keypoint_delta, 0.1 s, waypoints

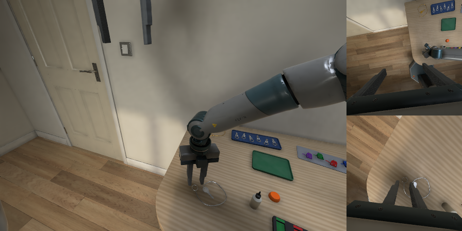R 87 511 375, 0 100 0, 99 0 11, 36. L -133 25 468, 0 100 0, 93 0 -37, 128. Base. Camera 563, 0 50 86, 100 0 0

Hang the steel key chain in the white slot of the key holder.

R498514499501499501501499501 L500499498501500501501500501 B500500500
